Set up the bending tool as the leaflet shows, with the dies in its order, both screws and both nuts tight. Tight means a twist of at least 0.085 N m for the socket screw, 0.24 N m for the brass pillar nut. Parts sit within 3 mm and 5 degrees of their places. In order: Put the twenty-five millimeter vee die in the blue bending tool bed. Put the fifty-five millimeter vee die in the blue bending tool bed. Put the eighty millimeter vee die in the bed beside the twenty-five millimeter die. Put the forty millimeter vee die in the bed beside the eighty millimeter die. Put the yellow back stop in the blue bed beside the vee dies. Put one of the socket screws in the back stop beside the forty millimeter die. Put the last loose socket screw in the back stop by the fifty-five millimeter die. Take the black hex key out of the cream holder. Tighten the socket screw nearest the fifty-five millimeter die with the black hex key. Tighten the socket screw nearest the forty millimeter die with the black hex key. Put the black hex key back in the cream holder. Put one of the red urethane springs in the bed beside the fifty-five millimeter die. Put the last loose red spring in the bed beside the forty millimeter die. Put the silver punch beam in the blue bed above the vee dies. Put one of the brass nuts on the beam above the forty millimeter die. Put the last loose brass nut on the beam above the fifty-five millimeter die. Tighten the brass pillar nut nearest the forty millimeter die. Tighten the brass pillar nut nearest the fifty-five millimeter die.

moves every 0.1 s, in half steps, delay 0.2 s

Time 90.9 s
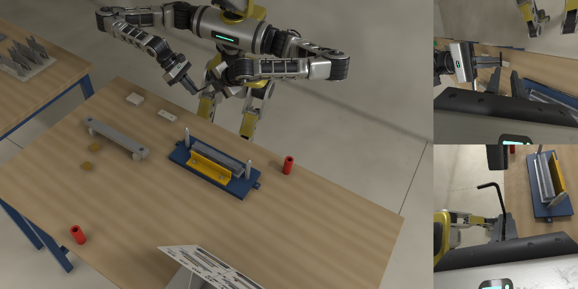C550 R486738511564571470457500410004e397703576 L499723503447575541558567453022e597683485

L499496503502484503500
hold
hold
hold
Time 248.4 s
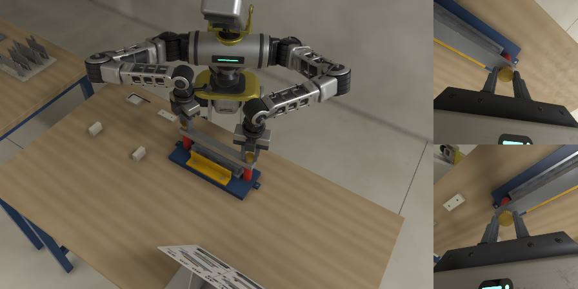C550 R478742473500600500556500417031e409694491 L533742438500600500594500467031e597687472

R502502498500610500500e503482504 L500500500500610500500e502510498
R502500498500612500500 L500500500500610500500
R500500498500612500500 L500500500500610500500
R500500498500610500500e503482505 L500500500500610500500e502510498
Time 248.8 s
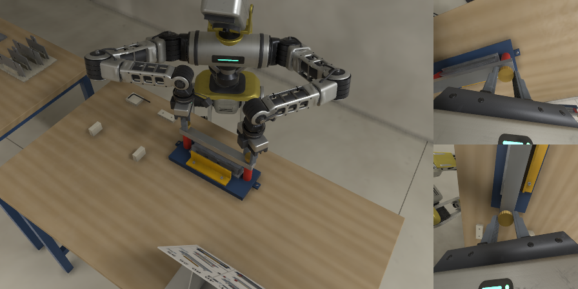C550 R478742473500600500485500401031e409691492 L533742438500600500547500412031e597689471

R500500498500610500500 L500500500500612500500
R500502498500610500500 L500500500500612500500
R500500498500610500500 L502500500500610500500e502508500
R500502498500610500500e504478507 L502500500500610500500
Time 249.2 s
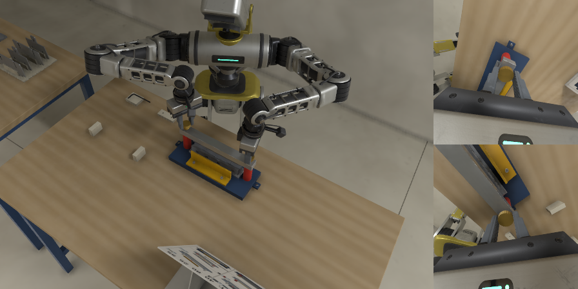C550 R478742473500600500411500455031e409688493 L533742438500600500455500411031e597692470

R500502498500612500500 L500500500500610500500
R500502498500612500500 L500500500500610500500
R500502498500610500500 L500500500500610500500e500508498
R500502498500610500500 L500500500500610500500
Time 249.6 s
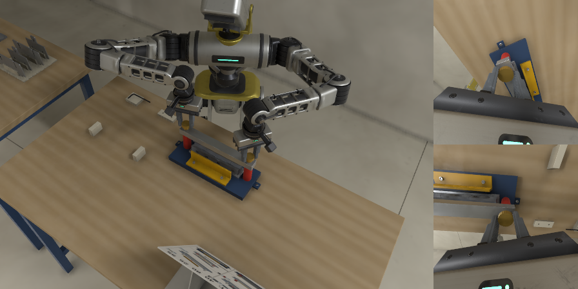C550 R478742473500600500407500537031e409684495 L533743438500600500403500474031e597694470

R500502498500610500500 L500500500500612500500
R500502498500602500500e504480507 L500500500500604500500e500506500
R500502498500564500500 L500500500500564500500
R500500498500522500500
